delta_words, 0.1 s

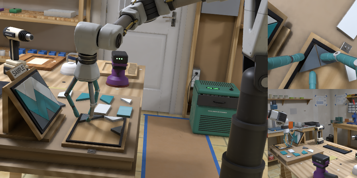R -129 458 1208, 0 98 18, 100 1 -3, 38, tips 0 -26 200, 22 13 200, -22 13 200. Base. Camera 534, 2 28 96, 100 -9 0

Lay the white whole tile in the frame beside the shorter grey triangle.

R right 3 up 19 away 8 cw 2 open 27t500485500i514508500m486507500 B500500500
